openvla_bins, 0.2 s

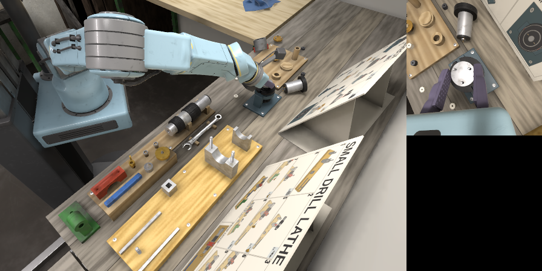R 208 -161 811, 69 15 70, 43 69 -58, 38. Base. Camera 636, -2 -62 -78

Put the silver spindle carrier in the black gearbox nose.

128 130 131 128 128 128 102 128 128 128
